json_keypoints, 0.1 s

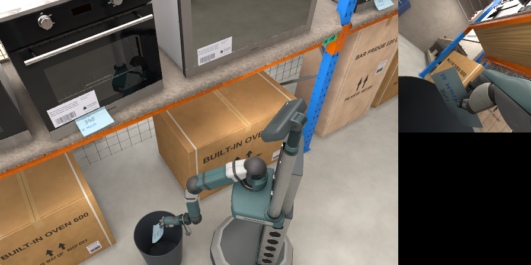R 576 123 480, 60 13 -79, 77 16 62, 0, tips 14 41 124, 20 53 125, 3 51 125. Camera 53 1011 2401, 19 -66 -73, -97 -24 -3
{"arm": {"points": [503.3, 108.2, 574.3, 568.1, 121.8, 473.7, 583.5, 125.0, 486.0], "thumb": [14.4, 41.2, 123.7], "index": [20.0, 52.6, 124.7], "middle": [3.0, 51.5, 125.3]}}

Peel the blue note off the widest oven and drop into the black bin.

{"arm": {"points": [506.3, 108.7, 555.5, 567.8, 121.2, 452.7, 583.6, 124.6, 464.6], "thumb": [14.9, 44.7, 122.3], "index": [19.8, 50.5, 123.8], "middle": [3.6, 50.6, 124.3]}}
